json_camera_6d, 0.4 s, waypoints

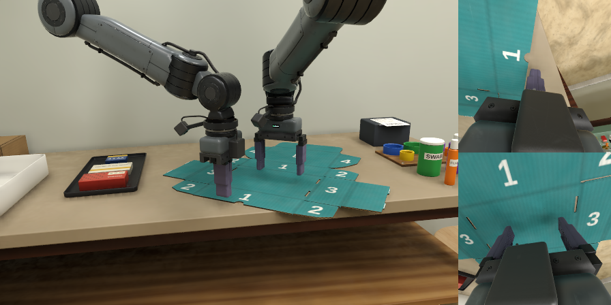R 126 35 875, 4 96 27, 87 10 -48, 94. L -11 80 747, 4 96 28, -49 26 -83, 0. Base. Camera 317, -4 -96 -28
{"right": {"position": [0.126, 0.035, 0.875], "rotation": [0.489, -0.260, 0.833, 0.871, 0.099, -0.481], "gripper": 0.094}, "left": {"position": [-0.011, 0.080, 0.747], "rotation": [0.873, 0.104, -0.477, -0.487, 0.259, -0.834], "gripper": 0.000}, "base": [0.000, 0.000, 0.000]}

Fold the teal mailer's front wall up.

{"right": {"position": [0.127, 0.045, 0.878], "rotation": [0.471, -0.261, 0.843, 0.881, 0.096, -0.463], "gripper": 0.094}, "left": {"position": [-0.011, 0.086, 0.748], "rotation": [0.874, 0.101, -0.476, -0.485, 0.256, -0.836], "gripper": 0.000}, "base": [0.000, 0.000, 0.000]}
